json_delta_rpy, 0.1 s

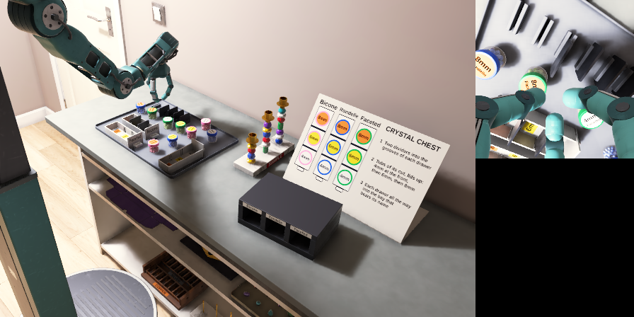R 544 164 951, -1 0 -100, 0 -100 0, 20, tips 0 -19 153, 16 9 152, -15 9 153. Base. Camera -388 -1073 1728, 62 54 -57, 68 -74 3

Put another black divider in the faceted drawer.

{"arm": {"position": {"x": 8.6, "y": -1.1, "z": 0.1}, "grip": 0.15}}
